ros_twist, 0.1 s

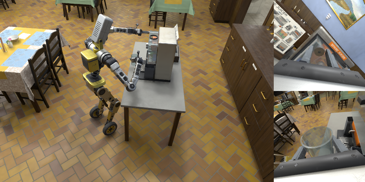R 396 -135 293, 34 85 -41, 93 -37 1, 78. L 708 14 452, 72 -69 0, -58 -60 55, 42. Base. Camera -709 -1548 1487, 46 56 -69, 79 -61 3

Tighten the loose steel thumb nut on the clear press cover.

right_twist: {linear: {x: 0.000, y: 0.000, z: 0.000}, angular: {x: 0.00, y: 0.00, z: 0.00}}
right_gripper: {position: 0.068}
left_twist: {linear: {x: 0.004, y: 0.001, z: 0.001}, angular: {x: -0.64, y: 0.63, z: 0.04}}
left_gripper: {position: 0.002}
cmd_vel: {linear: {x: 0.000, y: 0.000}, angular: {z: 0.00}}
